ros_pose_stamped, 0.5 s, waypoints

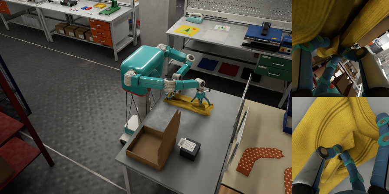R 577 19 852, 20 0 -98, 1 -100 0, 0, tips 0 -5 124, 75 0 122, 0 8 124, -85 0 117. L 292 -47 848, 0 -83 -56, 100 1 -1, 1, tips 0 7 122, 32 0 123, 0 -7 122, -76 0 121. Base. Camera 843 -1386 2131, -38 65 -66, 87 49 -3
right_pose: {position: {x: 0.5775, y: 0.0191, z: 0.8521}, orientation: {x: 0.995, y: 0.004, z: 0.102, w: 0.001}}
right_gripper: {position: 0.0000}
right_thumb: {thumb_x: 0.0000, thumb_y: -0.0053, thumb_z: 0.1239}
right_index: {index_x: 0.0753, index_y: 0.0000, index_z: 0.1216}
right_middle: {middle_x: 0.0000, middle_y: 0.0078, middle_z: 0.1241}
right_ring: {ring_x: -0.0854, ring_y: 0.0000, ring_z: 0.1173}
left_pose: {position: {x: 0.2924, y: -0.0465, z: 0.8477}, orientation: {x: 0.620, y: 0.629, z: -0.335, w: 0.328}}
left_gripper: {position: 0.0006}
left_thumb: {thumb_x: 0.0000, thumb_y: 0.0073, thumb_z: 0.1221}
left_index: {index_x: 0.0318, index_y: 0.0000, index_z: 0.1230}
left_middle: {middle_x: 0.0000, middle_y: -0.0067, middle_z: 0.1222}
left_ring: {ring_x: -0.0757, ring_y: 0.0000, ring_z: 0.1214}
base: {forward: 0.0000, left: 0.0000, turn_left: 0.000}

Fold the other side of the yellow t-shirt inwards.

right_pose: {position: {x: 0.5776, y: 0.0190, z: 0.8518}, orientation: {x: 0.995, y: 0.004, z: 0.101, w: 0.001}}
right_thumb: {thumb_x: 0.0000, thumb_y: 0.0283, thumb_z: 0.0931}
right_index: {index_x: 0.0757, index_y: 0.0000, index_z: 0.1215}
right_middle: {middle_x: 0.0000, middle_y: -0.0360, middle_z: 0.0752}
right_ring: {ring_x: -0.0852, ring_y: 0.0000, ring_z: 0.1177}
left_pose: {position: {x: 0.2926, y: -0.0467, z: 0.8475}, orientation: {x: 0.620, y: 0.629, z: -0.335, w: 0.328}}
left_gripper: {position: 0.0237}
left_thumb: {thumb_x: 0.0000, thumb_y: 0.0233, thumb_z: 0.1231}
left_index: {index_x: 0.0320, index_y: 0.0000, index_z: 0.1229}
left_middle: {middle_x: 0.0000, middle_y: -0.0147, middle_z: 0.1222}
left_ring: {ring_x: -0.0761, ring_y: 0.0000, ring_z: 0.1214}
